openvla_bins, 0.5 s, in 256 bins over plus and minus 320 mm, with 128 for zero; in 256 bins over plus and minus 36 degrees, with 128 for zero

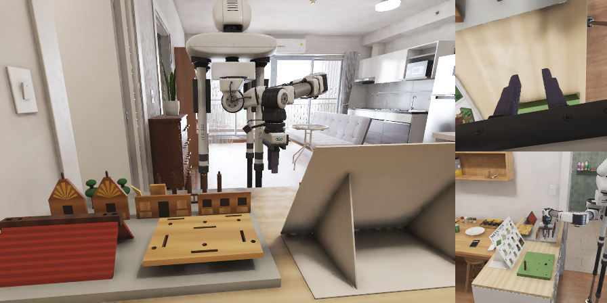R 150 54 748, 2 97 23, -9 -22 97, 32. Base. Camera 344, -1 -97 -23

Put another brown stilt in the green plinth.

76 127 136 128 128 128 74 128 128 128
